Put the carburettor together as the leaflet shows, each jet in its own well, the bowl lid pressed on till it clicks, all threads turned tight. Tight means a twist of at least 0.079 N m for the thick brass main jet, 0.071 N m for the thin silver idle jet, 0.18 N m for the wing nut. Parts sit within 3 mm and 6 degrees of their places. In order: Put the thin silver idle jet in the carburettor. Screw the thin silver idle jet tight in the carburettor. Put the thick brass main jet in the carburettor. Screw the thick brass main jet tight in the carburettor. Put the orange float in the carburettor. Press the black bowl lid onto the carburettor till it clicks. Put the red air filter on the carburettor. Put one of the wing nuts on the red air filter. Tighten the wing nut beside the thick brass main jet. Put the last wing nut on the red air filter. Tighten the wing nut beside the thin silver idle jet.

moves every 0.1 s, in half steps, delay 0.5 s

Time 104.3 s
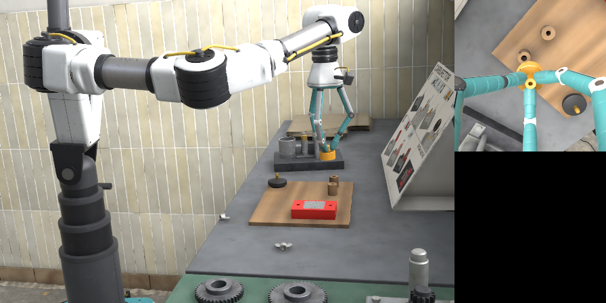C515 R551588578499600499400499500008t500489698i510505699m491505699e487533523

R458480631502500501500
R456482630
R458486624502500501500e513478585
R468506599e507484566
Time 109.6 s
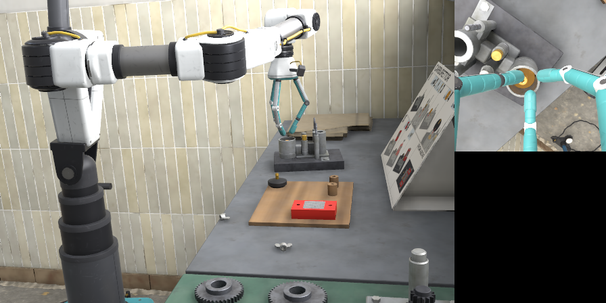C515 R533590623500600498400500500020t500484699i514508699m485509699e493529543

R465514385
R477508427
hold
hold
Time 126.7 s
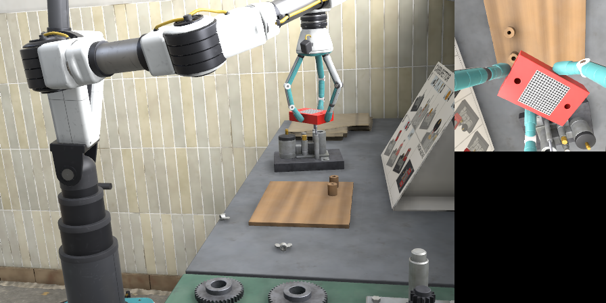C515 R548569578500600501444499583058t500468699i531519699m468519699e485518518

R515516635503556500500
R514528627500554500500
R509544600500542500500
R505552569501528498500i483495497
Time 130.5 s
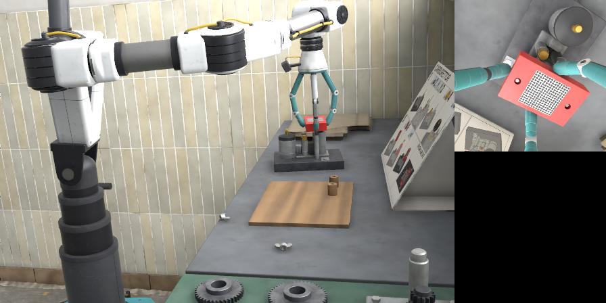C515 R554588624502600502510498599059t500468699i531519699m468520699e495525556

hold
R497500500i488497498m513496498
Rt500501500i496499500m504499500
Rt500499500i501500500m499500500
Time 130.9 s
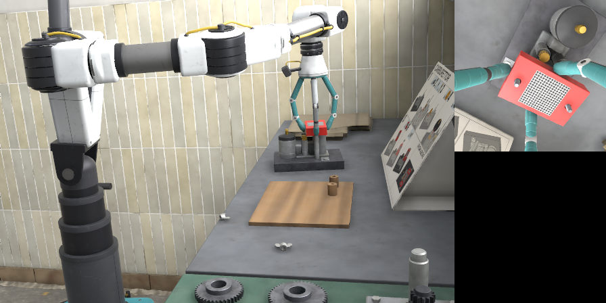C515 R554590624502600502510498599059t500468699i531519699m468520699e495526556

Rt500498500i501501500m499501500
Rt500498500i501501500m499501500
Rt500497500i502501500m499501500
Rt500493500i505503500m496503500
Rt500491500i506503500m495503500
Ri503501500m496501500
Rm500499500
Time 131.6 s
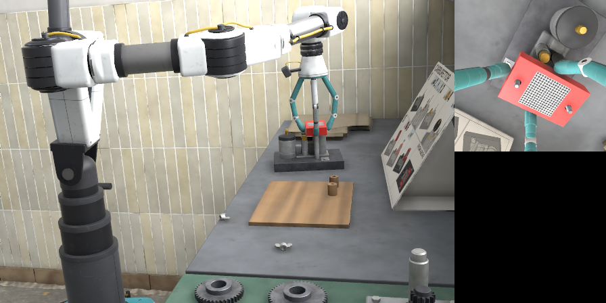C515 R554590624502600502510498599063t500466699i533520699m465521700e495526556

R498496503
R498486503
R498472503
R499448502
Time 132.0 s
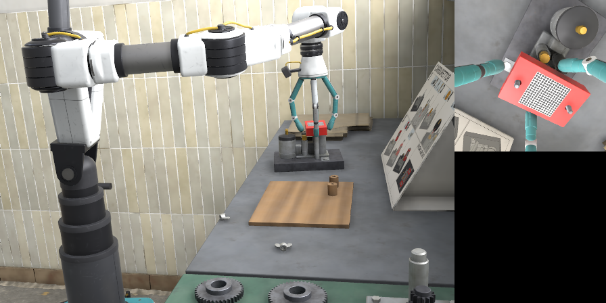C515 R554590624502600502510498599076t500457699i538523699m461524700e495526556

R499434502
R499444502
R496466502
hold
hold
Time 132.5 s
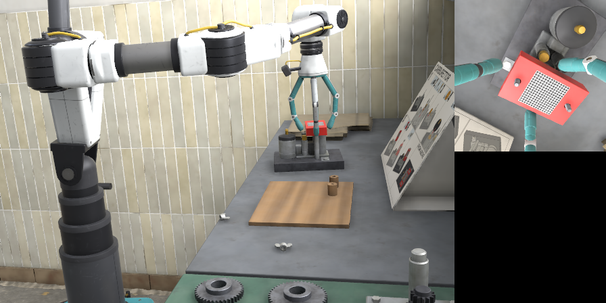C515 R554588624502600502510498599076t500456699i538523699m462523700e495524556

hold
hold
R479498474515482494500t500505501i495497500m505497500
R458496446529466485500t500511501i491494500m510494500
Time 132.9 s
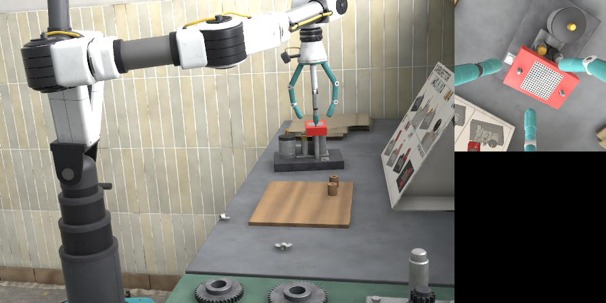C515 R554580624502600502510498599076t500456699i538523699m462523700e494521556

R439496415544452476500t500512500i490494500m510494500
R422494398553442467500t500512500i490494500m511494500
R412496388557436458500t500513500i490494500m511494500
R407500384559436449500t500511500i490494500m510494500
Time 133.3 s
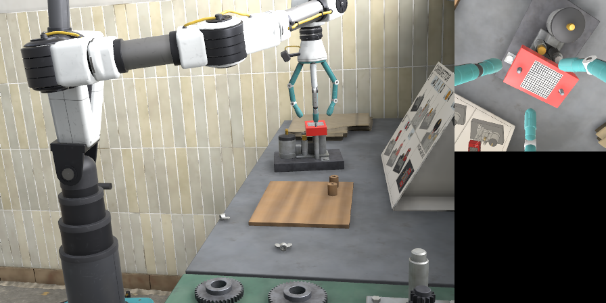C515 R554580624502600503508497600073t500457699i537522699m463522700e494521554

R407502384557436442500t500504499i495497499m505496499
R408504387550440438500t500501500i499500500m501499500
R409504388540442438500t500501500i499500500m501499500
R411504389525446438500t500506499i494496499m506497499
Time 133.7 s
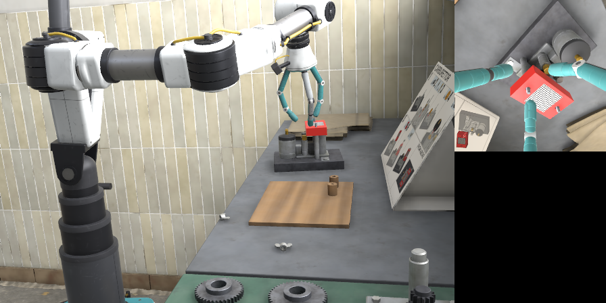C515 R544579611514594531476472593040t500475700i524514699m477514700e484533517

R413500390508448440500t500501500i500499500m501500500
R413498393488448446500i500500501
R413494396472448454500m498501501
R416492403452446464500t500499500m499500500
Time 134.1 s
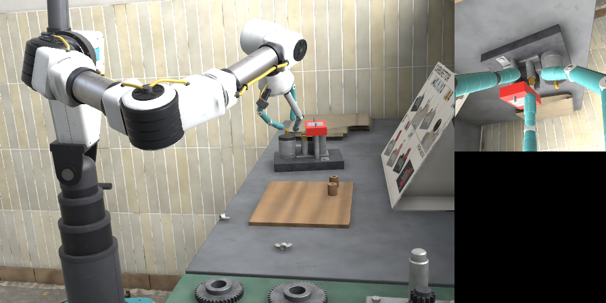C515 R530579594525573563437463568029t500480700i519511699m482510700e455549485

R419492408438446473500
R423494413428444483500
R427502414423442489500
R431516419424442497500
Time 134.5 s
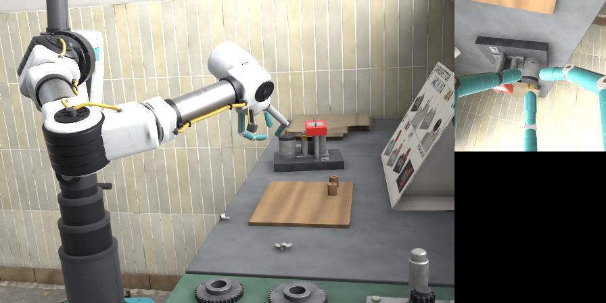C515 R517579577527566570412487547026t500481699i517510700m483510700e429548471

R435534423428444503500
R441558429435448506500
R444578435441450508500
R448596440449452511500
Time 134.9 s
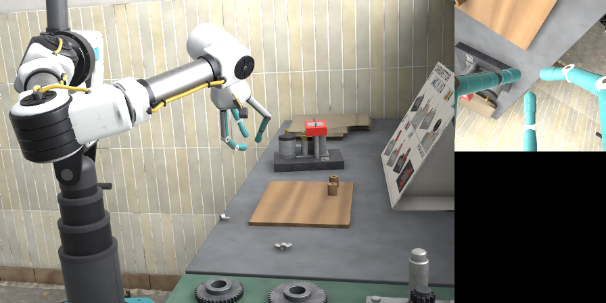C515 R503579561519585550402512517026t500481699i517510700m483510699e425541469

R452594448456458512500
R467566465470472510500
hold
hold
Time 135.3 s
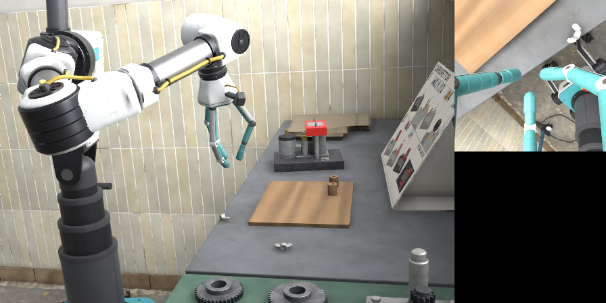C515 R493589547507598520402511483026t500481699i517510700m483510699e429540470

R497502500
hold
hold
hold
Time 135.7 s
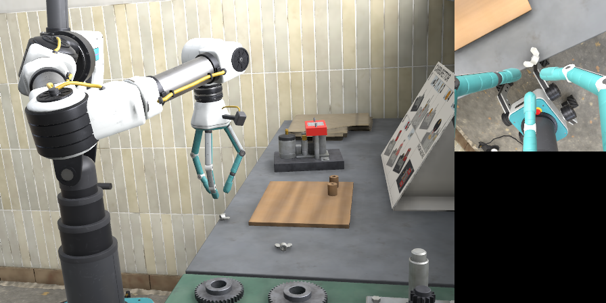C515 R486601538500600502407501464026t500481699i517510700m483510699e430542470

R508524496498496499500
R514550491498494499500
R514564491498494499500e487508497
R509560494
R508542499
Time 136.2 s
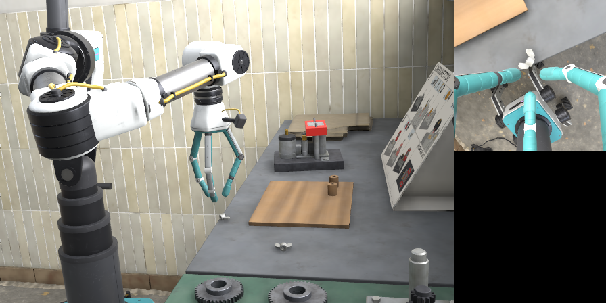C515 R486602538500600501407500464026t500481699i517510700m483510699e431542471

R508528503
R517514508
R523506513
R528500516i500499500
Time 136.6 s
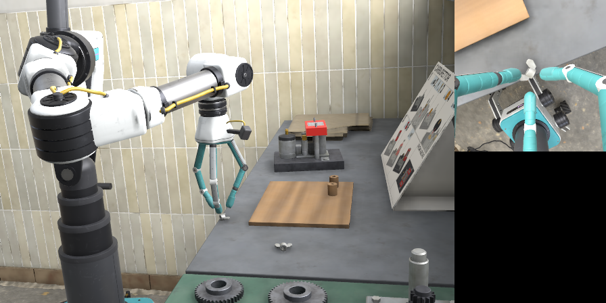C515 R489610536500600500408500461026t500481699i517510700m483510699e430544471

R532500517
R534500518i501498500
R532500517
R523500513
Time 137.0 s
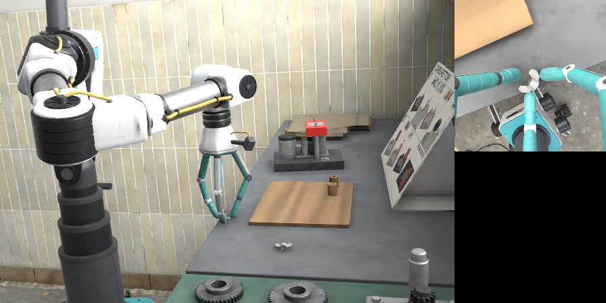C515 R491614537500600500408500461026t500481699i516511700m483510699e432545472

hold
hold
hold
hold
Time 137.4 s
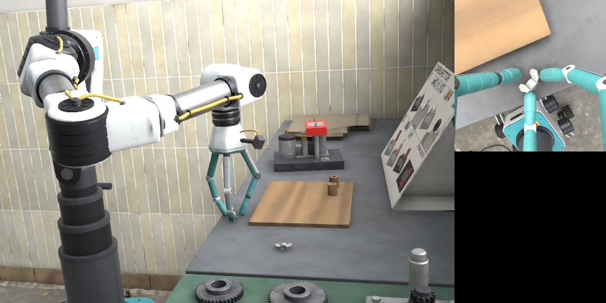C515 R496614540500600500408500461026t500481699i516510699m483510699e437547474

Ri502499500
R497500500t500497500i504500500m498501500
R487500497t500495500i506501500m495502501
R473500492500504500500i506502501m495503501
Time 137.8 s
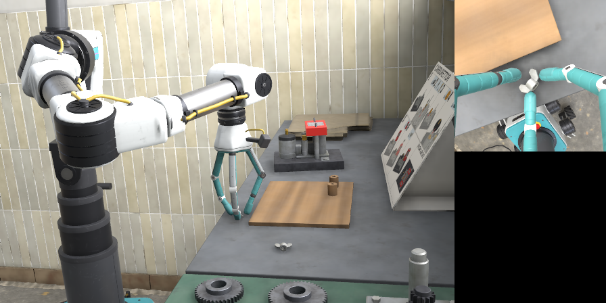C515 R498614540500600500408500461026t500481699i516510699m483510699e438548475

R467500490t500497500i505503501m495503501
R467498490m496503501
R474496491i502503501m497503501
R478492493t500501500i501503501
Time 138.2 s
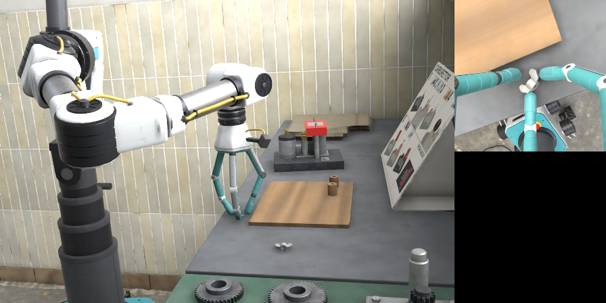C515 R498614540500600500408500461029t500478699i519509699m482510699e438548475

R481490495i500502501
R481490495i499501500m501500500
R482488497i497499499m502499499
R484482498
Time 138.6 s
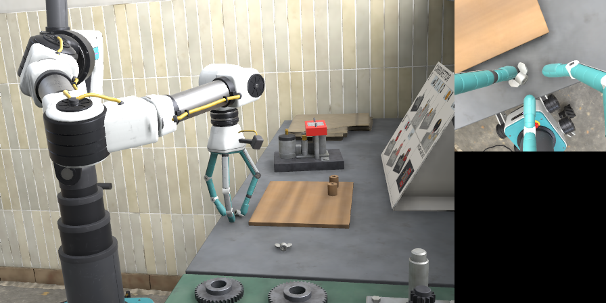C515 R493614538500600500407500462037t500475699i523511699m478512699e434546473

R491462508m501499500
R498440519
R501444521
R499464517
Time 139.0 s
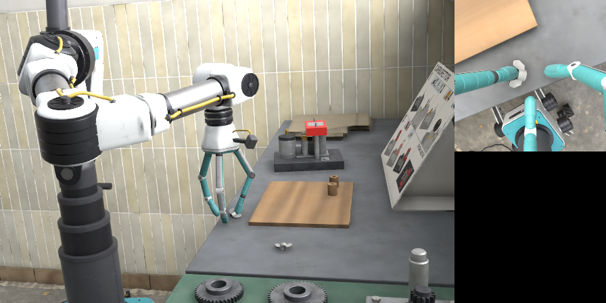C515 R490613537500600500407500462037t500476699i522513700m478513700e431545472

hold
hold
hold
hold
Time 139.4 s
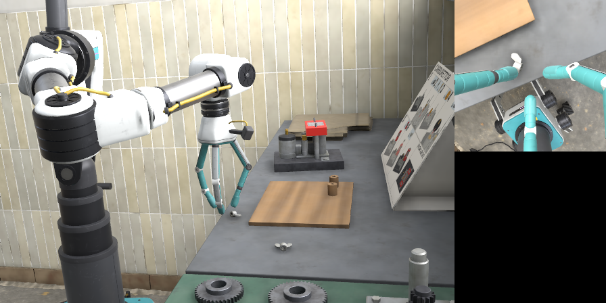C515 R490606539500600500407500463035t500476699i521512699m479512700e433544472

R509516502500490500500t500504500i496498500m505497500
R516532499500480500500
R520544497500476500500t500504500i496498500
R517544498498478499500t500503499i496497499m505497498
R512538501t500501500i499499500m500499500
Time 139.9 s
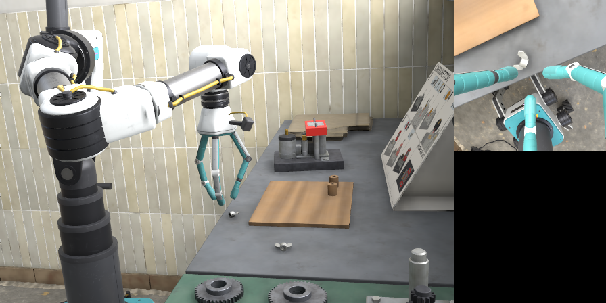C515 R490604540500600500407500463035t500476699i521512699m479512700e434544472

R506530502498492499500m499500500
R500518503501496498500
R499508502
hold
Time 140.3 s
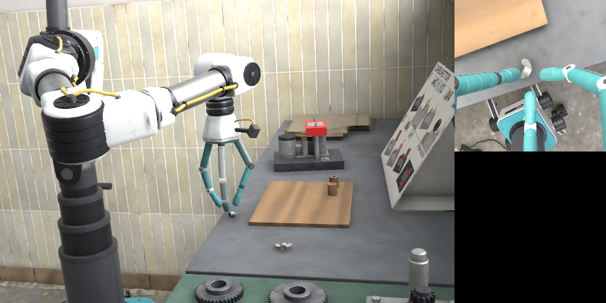C515 R493610539500600500412500453023t500482699i516509699m485509699e435546473

hold
Rm500501501
hold
Rt500504501i497498501m504499501
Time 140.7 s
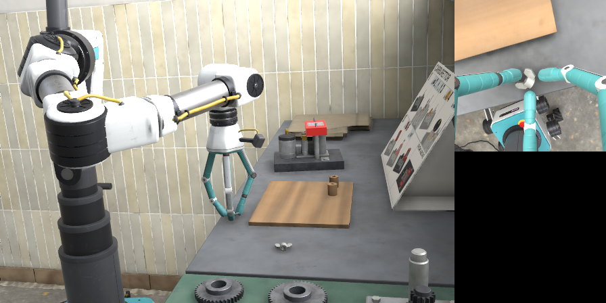C515 R493614539500600500414500449023t500482699i515509699m484509699e434547473

Rt500504500m504498500
Rt500505500i496498500m504498500
Rt500506500i495497500m505498500
Rm504498500
Rt500505500i496498500m504498500
Rt500503498i496498498m503497498
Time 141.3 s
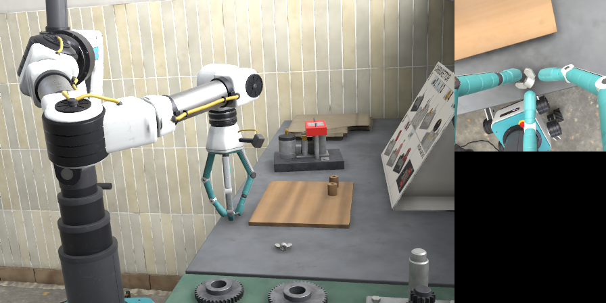C515 R493614539500600500414501449020t500484700i515508700m485508700e434547473

Rt500507497i491495496m508494496
Rt500511496i486492494m514491494
Rt500511496
R503500500m513492495
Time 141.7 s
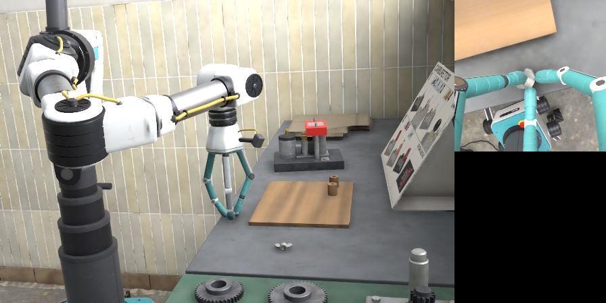C515 R493614539501600500414501449012t500489700i511507700m489507700e434547473

R511500498
R520500497i496491497m508491496
R525500497m507489496
R522498497
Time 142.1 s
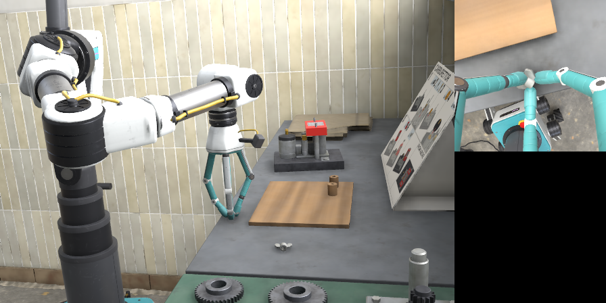C515 R494614539501600500414501449009t500490699i510506699m490506699e434547473

hold
hold
Ri495491497m505489497
R500500500
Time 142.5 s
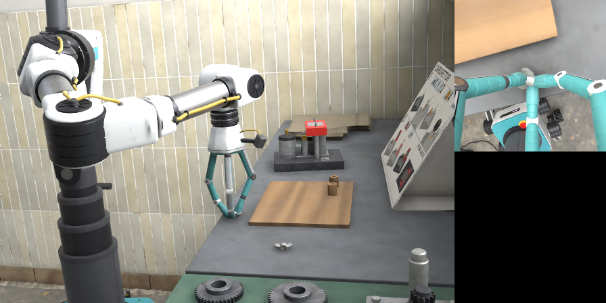C515 R495614539500600501414501449005t500491699i505506698m494507698e435547474

hold
Rt500508498i497493498m504492498
Rt500503499i499498499m501497499
Rt500499500i501500500m499500500
